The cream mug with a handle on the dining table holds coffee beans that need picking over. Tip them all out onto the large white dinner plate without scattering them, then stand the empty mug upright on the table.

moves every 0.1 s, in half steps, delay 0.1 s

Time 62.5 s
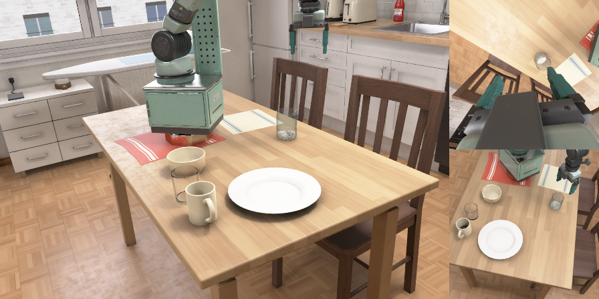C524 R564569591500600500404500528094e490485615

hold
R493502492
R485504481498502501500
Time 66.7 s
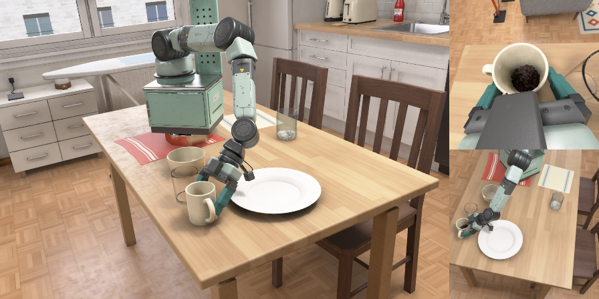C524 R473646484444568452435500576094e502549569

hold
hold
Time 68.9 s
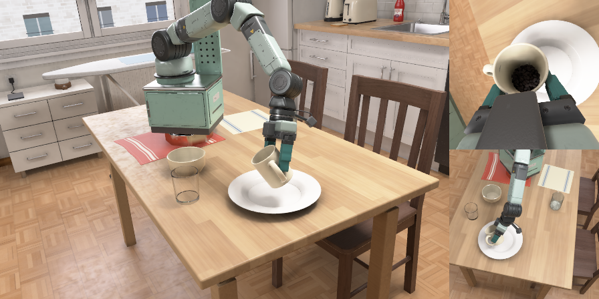C524 R527629500485592464463528589076e502527576

R568508519495512459500
R560512517495512459500
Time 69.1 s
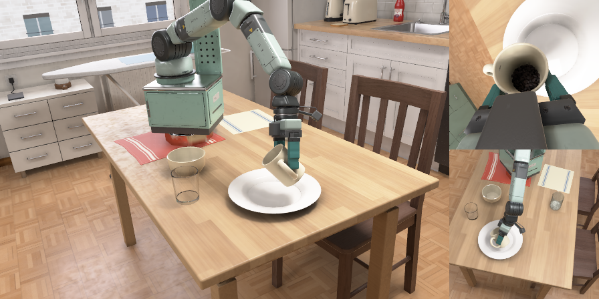C524 R534630502497593463471534589076e501525577

R552512515495510459500
R535512510496508468500
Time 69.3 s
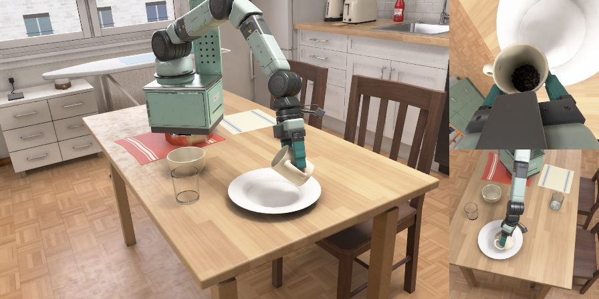C524 R540632504509592462481539590076e500524577

R525510507496506477500
R511506503
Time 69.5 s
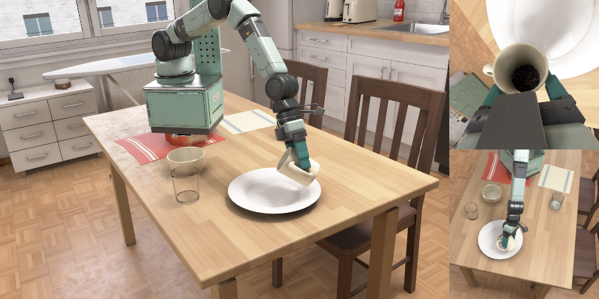C524 R544633505518590460487542590076e499523576

hold
R500498500500500500500
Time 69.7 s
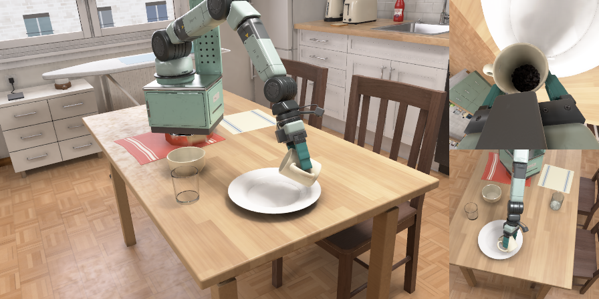C524 R545633505521589459490543590076e499524576

hold
hold
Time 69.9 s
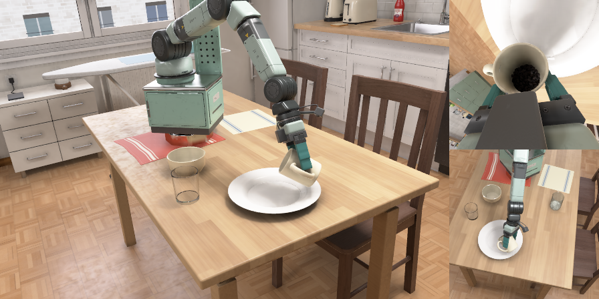C524 R545633505521589459490543590076e499524576

hold
hold
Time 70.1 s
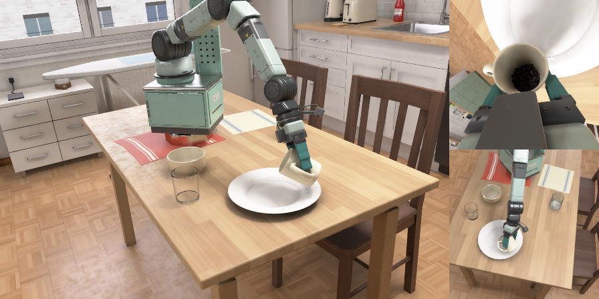C524 R545633505521589459490543590076e499524576

hold
hold
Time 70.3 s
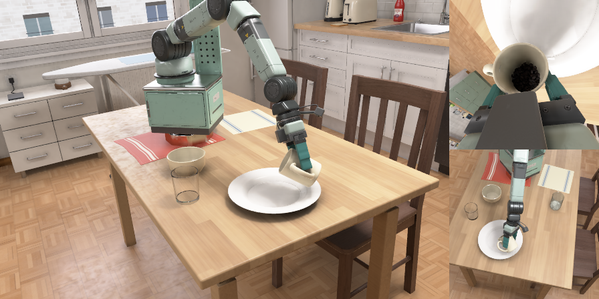C524 R545633505521589459490543590076e499524576

hold
hold
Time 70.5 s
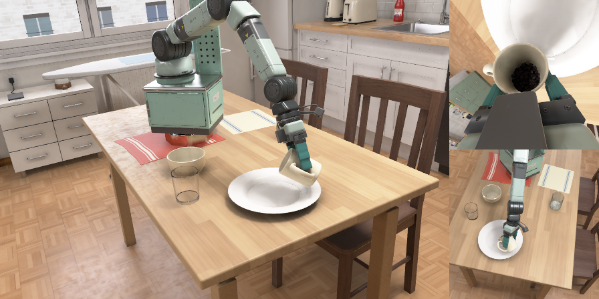C524 R545633505521589459490543590076e499524576

hold
R499500498497504490500
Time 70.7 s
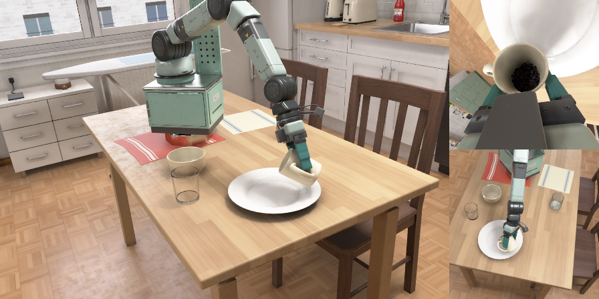C524 R545633505521589459490543590076e499524576

R497502495495508480500
R492506491494514469500
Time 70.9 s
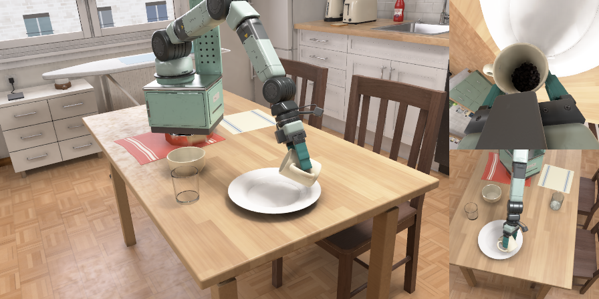C524 R545634505524588458493545589076e499523576

R491508489491518459500
R490510490487520457500
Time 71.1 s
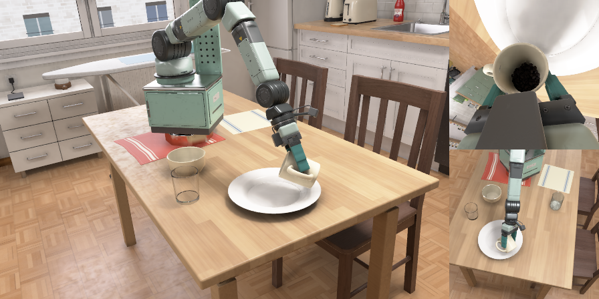C524 R544634503532583455504547588076e496523574

R488508491485518458500e470514471
R487506493486516459500e473520472
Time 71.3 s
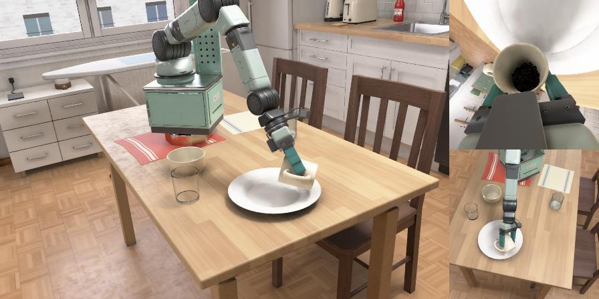C524 R543636502541575448517549585076e492524570

R485504494487514464500
R486500496487514468500
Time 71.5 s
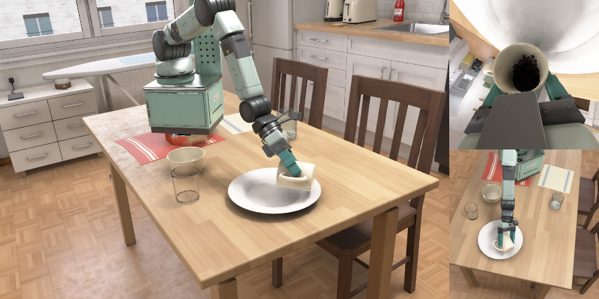C524 R541636502548566442529550581076e489526568

R487498498489512472500
R490494499489508476500
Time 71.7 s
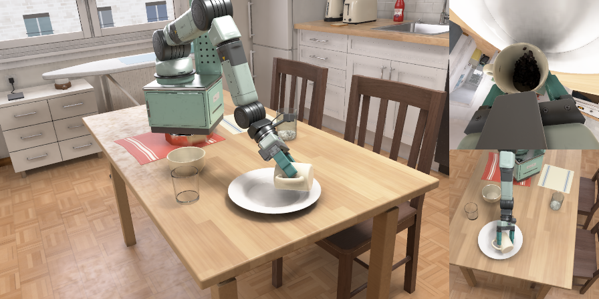C524 R540636501551558437539550578076e487528565

R490496499489508481500
R493494499490506483500
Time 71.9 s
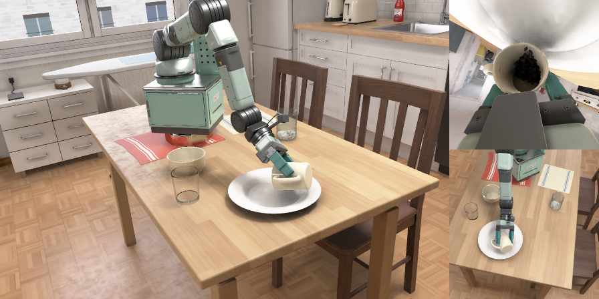C524 R539636501554551433545549575076e485530563

R493494499490506483500
R493492499490506483500e495518491
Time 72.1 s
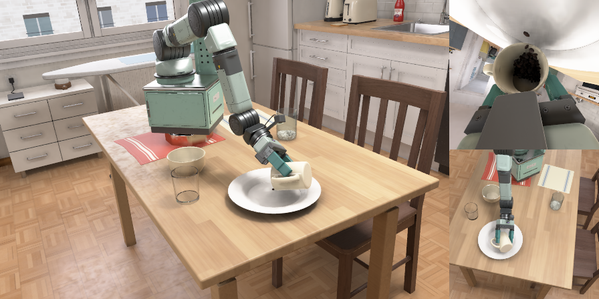C524 R538636501555546431550549572076e484532562

R494492501490506483500e499518494
R491494500490506483500
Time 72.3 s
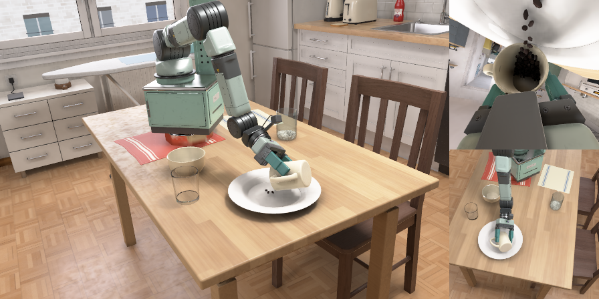C524 R537635501556540428554548569076e483534561

R491492500490506483500
R494490501490506483500
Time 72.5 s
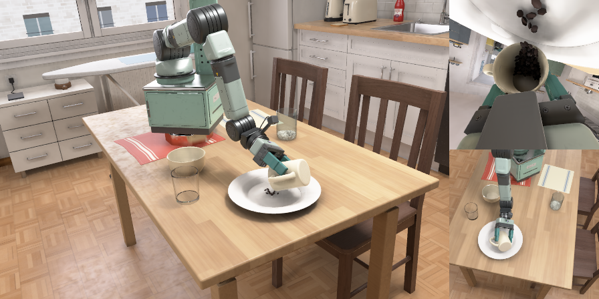C524 R536634501557534425559547566076e483536560

R494490501490506483500
R494490501488506484500
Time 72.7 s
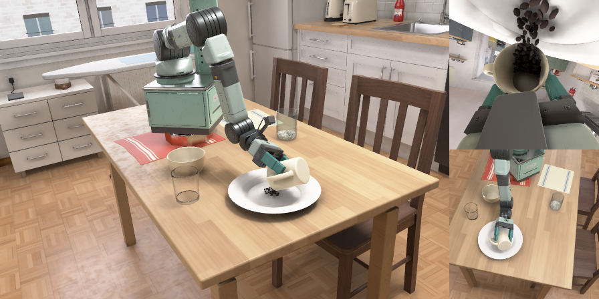C524 R536634501557528423563545563076e482538559

R493488499487506482500
R492484502487506480500
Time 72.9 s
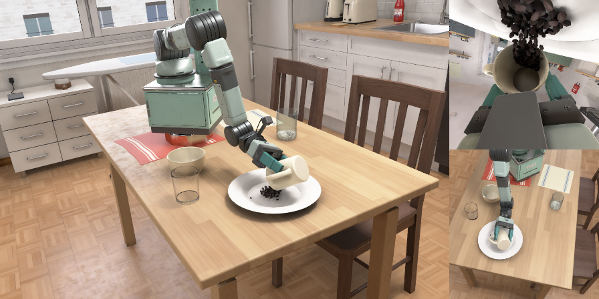C524 R535633502557522421567544560076e482541558

R492482502486506478500
R493484504487504480500e500526496
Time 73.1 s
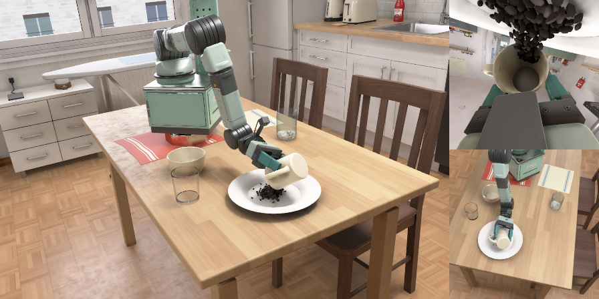C524 R534631502557513419571541557076e481543557

R494486501488502484500e503520496
R497490502
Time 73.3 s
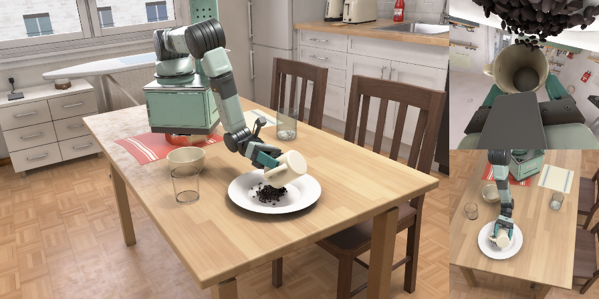C524 R533629502556506418575539554076e481546556

hold
hold
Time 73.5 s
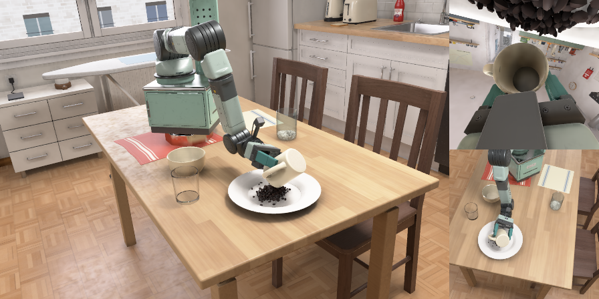C524 R533628502556503417576538553076e481548556

hold
hold
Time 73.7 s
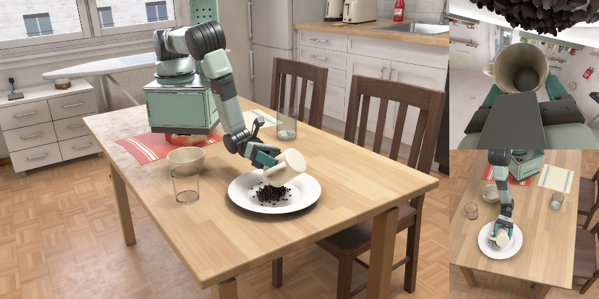C524 R533629502556503417576538553076e481547556

hold
hold
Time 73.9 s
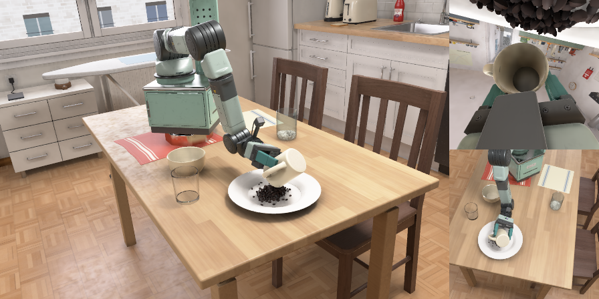C524 R533629502556503417576538553076e481547556

hold
R498496497502500503500
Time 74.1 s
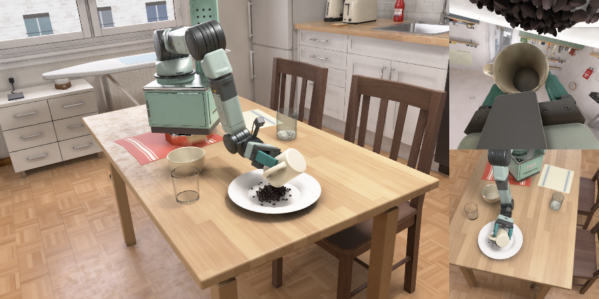C524 R533629502556503417576538553076e481547556

R495490496506498510500
R489486492513498520500
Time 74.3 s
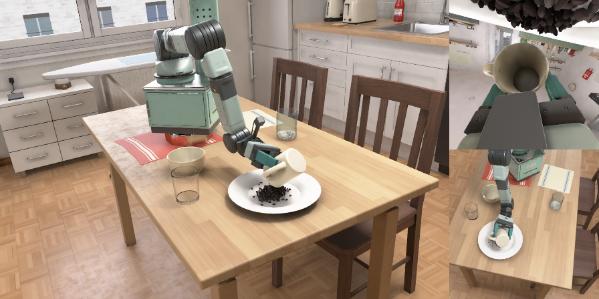C524 R533628502556506418575539554076e481547556

R482486492519496530500
R473486488524494539500
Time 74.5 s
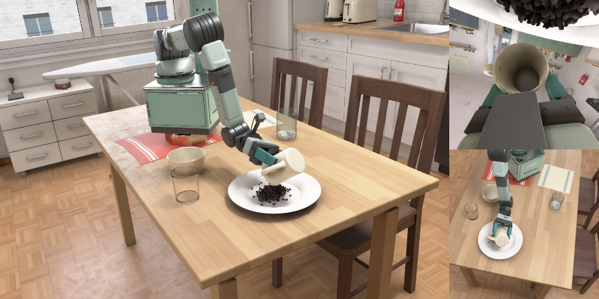C524 R532627501556515419571542557076e480541557

R464488486526494543500e489406529
R459492484526496543500
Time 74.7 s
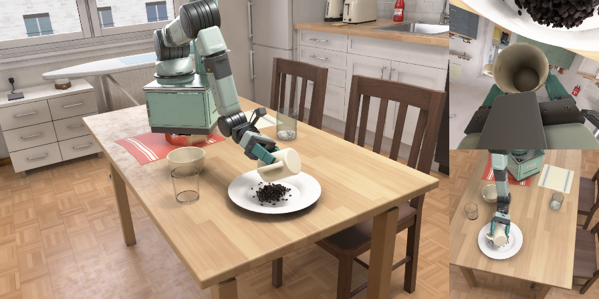C524 R529626500555530422563546563076e478532559

R454494484526496543500
R453496485526494543500
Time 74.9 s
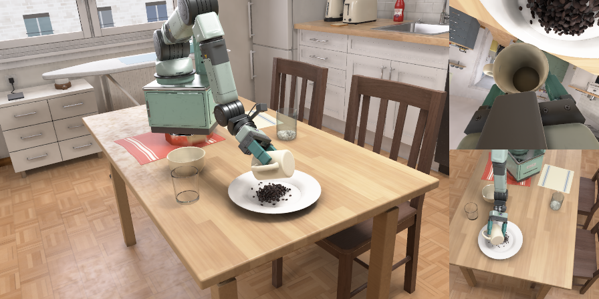C524 R524625498550546427555549568076e477523562

R449496483524494544500
R444500481525494545500
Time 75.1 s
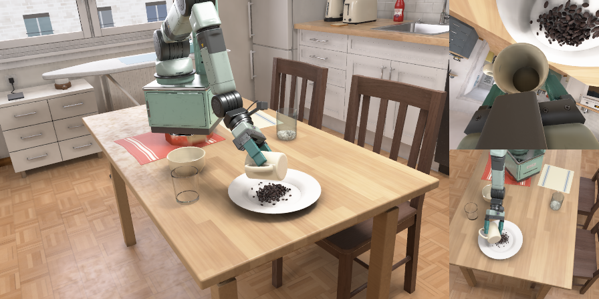C524 R519625497544560433545550574076e476517565

R445506483524494544500
R442504482524494546500
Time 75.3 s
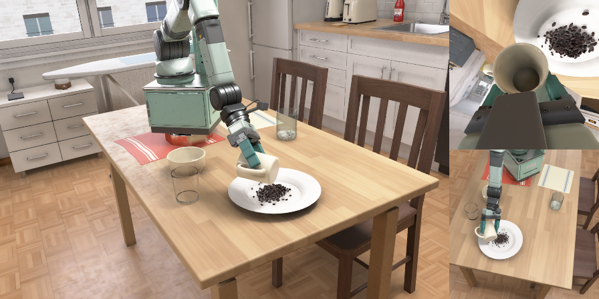C524 R513625495534572440535549579076e475513567

R440508483524494546500
R439508481523494549500
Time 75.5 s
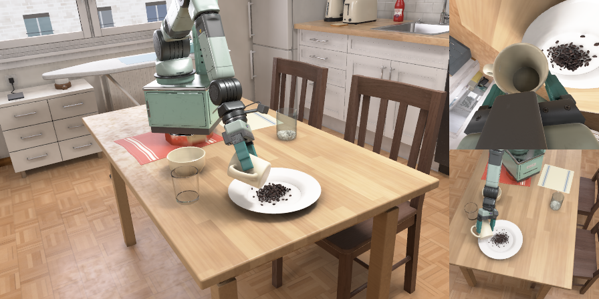C524 R508626493523582447526547584076e476512568

R436512481524494551500
R440512483524494551500e529538491
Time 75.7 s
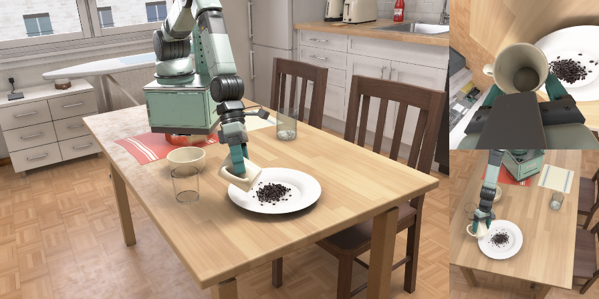C524 R501627491509589455515543589076e478513568

R440514483524494551500e525548484
R444514486521494550500e528556484
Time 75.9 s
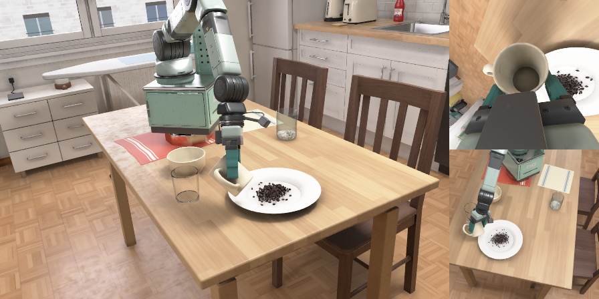C524 R495628489493593463506537593076e481517568

R450514489520494548500e530564483
R455514489519496547500
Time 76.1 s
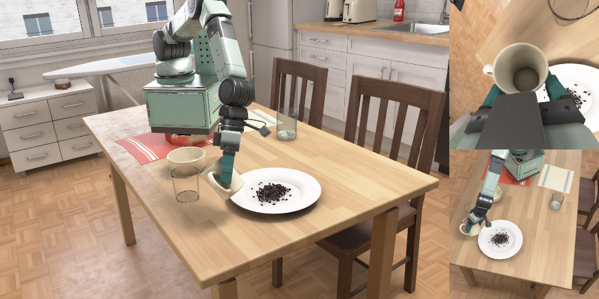C524 R489630487478593470498530595076e483522566

R460516490518494545500
R466516492515494542500
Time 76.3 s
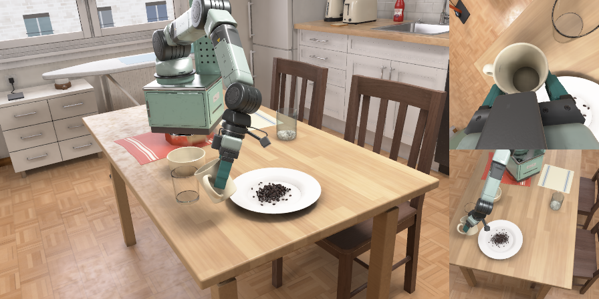C524 R484631486463590476492522597076e486529564

R468516493515494542500
R471516493514496541500
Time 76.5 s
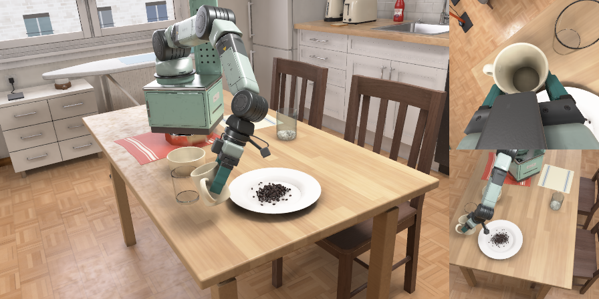C524 R481633485450584480487515598076e489537563

R473520492513496536500
R473530492510496531500
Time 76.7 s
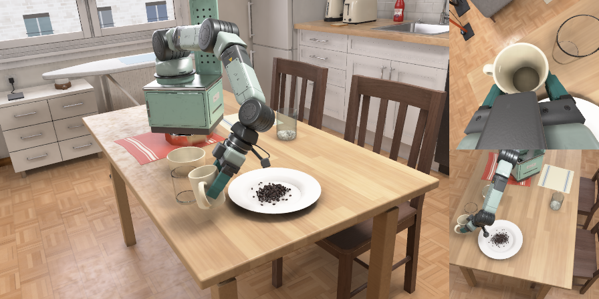C524 R478635485439577484484508598076e491547562

R474542494510496526500
R482544496504498516500
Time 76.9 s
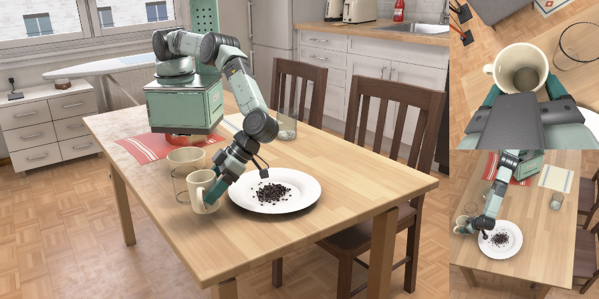C524 R475639484431571486482502598076e491556560

R492538498
R499526498
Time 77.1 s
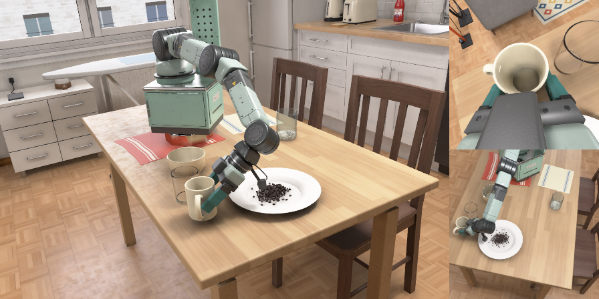C524 R474643484428568486481500598076e490566560

R500516500
hold
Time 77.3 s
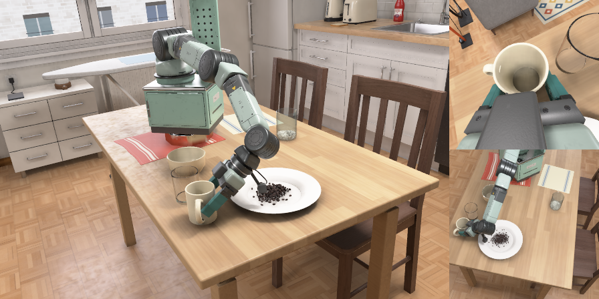C524 R473646484428568486481500598076e489569560

hold
R500498500
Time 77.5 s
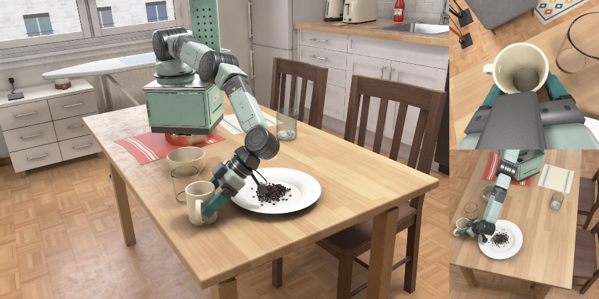C524 R473646484428568486481500598076e489570560

hold
hold
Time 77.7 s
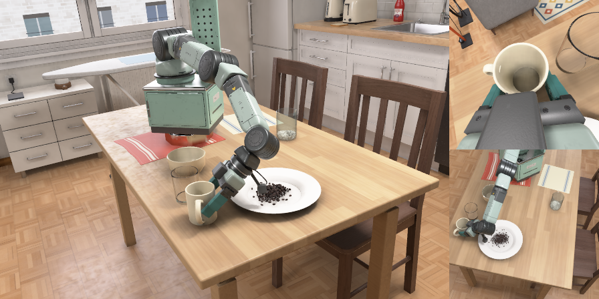C524 R473646484428568486481500598076e489570560

hold
R500500500500500500518
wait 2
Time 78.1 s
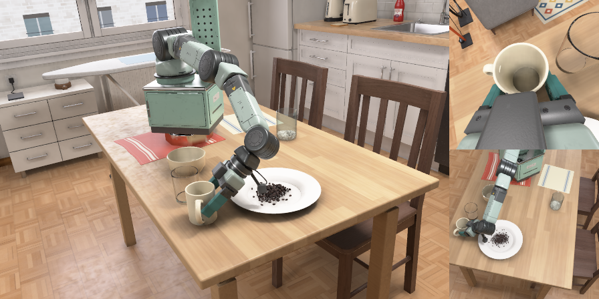C524 R473646484428568486481500598076e489569560

hold
hold
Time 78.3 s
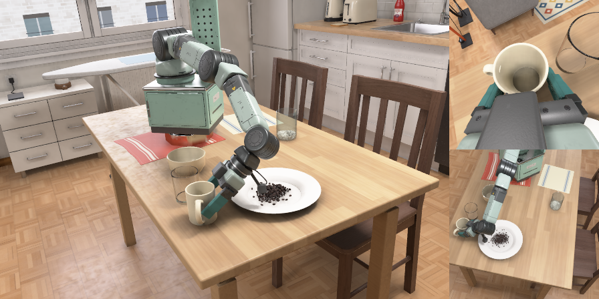C524 R473646484428568486481500598094e489569560

R505496502
R513492502
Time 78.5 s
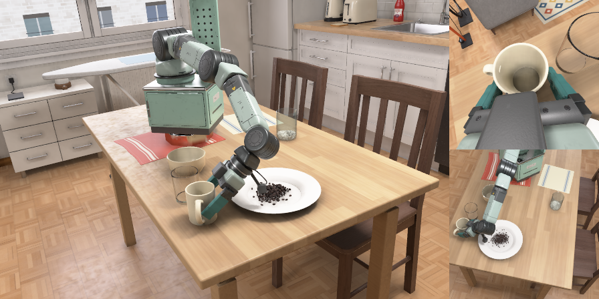C524 R473646484428568486481500598094e489569560

R527478503
R540464505
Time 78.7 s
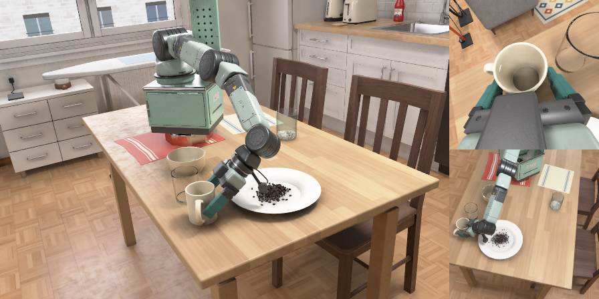C524 R475645484428568486481500598094e489569560

R551448508
R554438511
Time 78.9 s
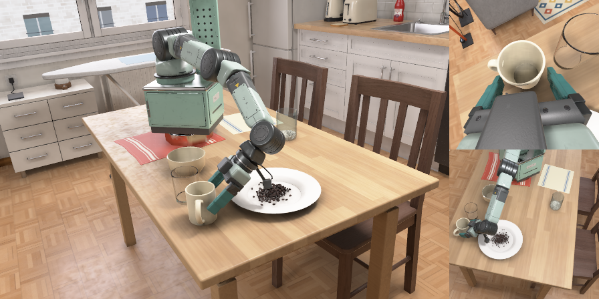C524 R478641484428568486481500598094e491568561

R554428511
R547424510
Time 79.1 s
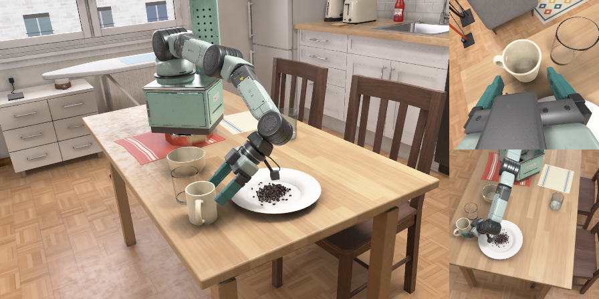C524 R484635485428568486481500598094e493565562

R536424507
R528426505
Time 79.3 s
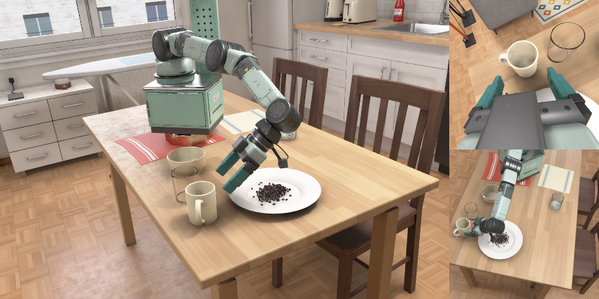C524 R489627486428568486481500598094e495561563

R518436504
R508458502
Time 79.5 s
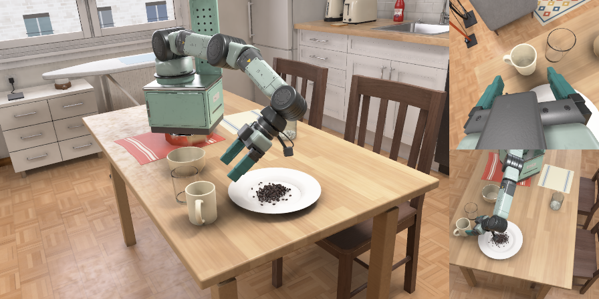C524 R492619487428568486481500598094e496558564

R504480503
R501492502
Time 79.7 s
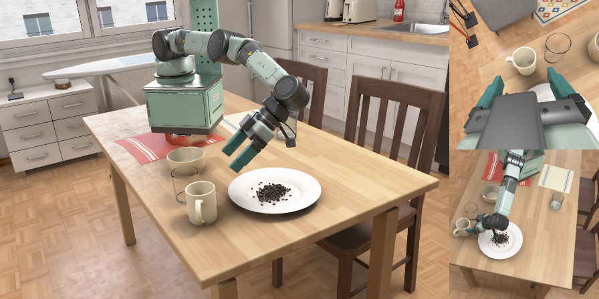C524 R493615487428568486481500598094e497555564

hold
hold
